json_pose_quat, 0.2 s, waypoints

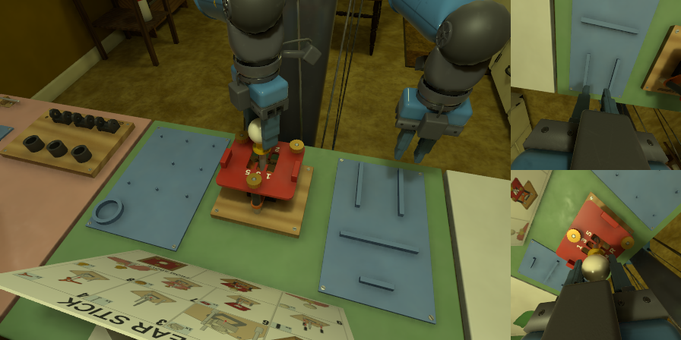R 371 6 194, 0 0 -100, -67 -74 -1, 47. L 312 276 147, 0 0 -100, -1 -100 0, 24. Base. Camera 738 123 558, -59 -22 -77, -28 96 -6
{"right": {"position": [0.371, 0.006, 0.194], "rotation": [0.002, -0.933, 0.361, -0.001], "gripper": 0.047}, "left": {"position": [0.312, 0.276, 0.147], "rotation": [0.001, 1.000, -0.004, -0.001], "gripper": 0.024}, "base": [0.000, 0.000, 0.000]}

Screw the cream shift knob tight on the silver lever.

{"right": {"rotation": [0.002, -0.839, 0.544, -0.002], "gripper": 0.038}, "left": {"gripper": 0.023}}
